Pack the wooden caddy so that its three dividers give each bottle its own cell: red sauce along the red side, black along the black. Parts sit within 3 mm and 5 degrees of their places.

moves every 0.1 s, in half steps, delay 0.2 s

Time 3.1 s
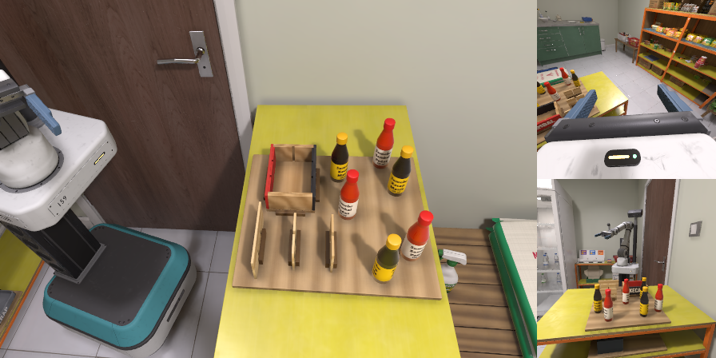C550 R402586341570529435436484425110e297540440

hold
B504500500
B513500500
B525500500
B536500501
B544500501
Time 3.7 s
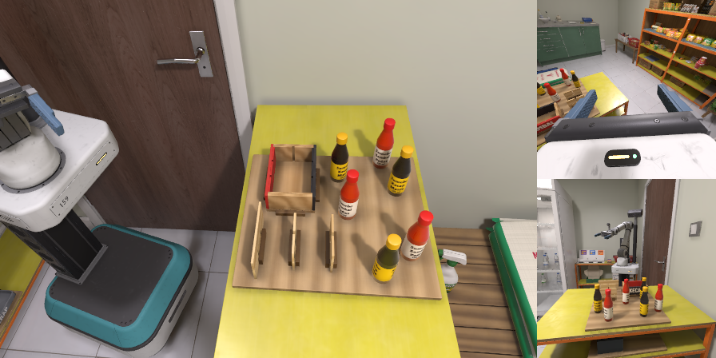C550 R407586339570528435436484425110e301540438

B548500502
B548500502
B544500502
B536500502
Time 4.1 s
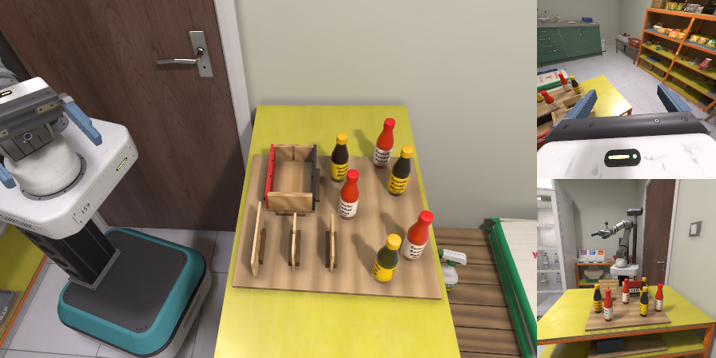C550 R425586333570529435436484425110e319540431

B525500502
hold
hold
hold
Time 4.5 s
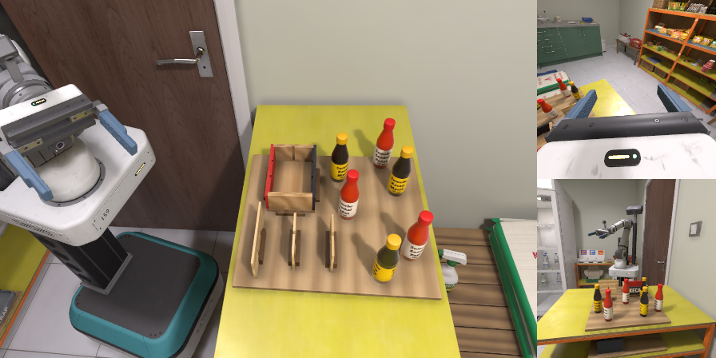C550 R435586329570529435436484425110e329540428

hold
hold
hold
hold
